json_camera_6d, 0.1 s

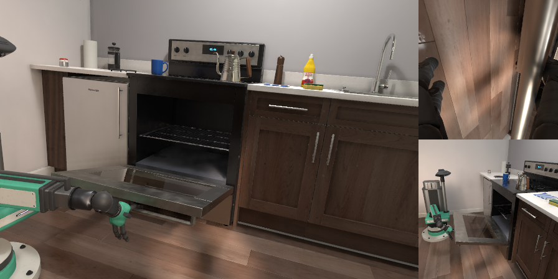R -344 357 1166, 17 54 83, 28 -83 48, 126, tips 18 -74 146, 18 72 148, -18 71 148, -18 -74 147. Camera 951, 8 -97 -24
{"arm": {"position": [-0.344, 0.357, 1.166], "rotation": [-0.945, -0.152, 0.290, 0.281, -0.829, 0.483], "gripper": 0.126, "thumb": [0.018, -0.074, 0.146], "index": [0.018, 0.072, 0.148], "middle": [-0.018, 0.071, 0.148], "ring": [-0.018, -0.074, 0.147]}}

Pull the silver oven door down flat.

{"arm": {"position": [-0.346, 0.382, 1.172], "rotation": [-0.945, -0.152, 0.290, 0.279, -0.837, 0.472], "gripper": 0.126, "thumb": [0.019, -0.074, 0.146], "index": [0.018, 0.070, 0.149], "middle": [-0.018, 0.069, 0.149], "ring": [-0.018, -0.074, 0.146]}}
